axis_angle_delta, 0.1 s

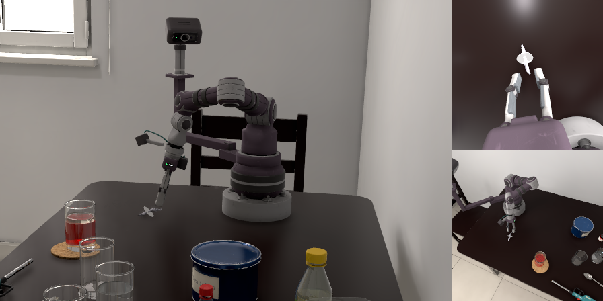R 220 -93 50, 19 -16 -97, -65 -76 0, 26. Camera 1112 1249 526, -61 -76 -22, -78 62 3

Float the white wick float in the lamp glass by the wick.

position: 0.2 -0.3 -1.5
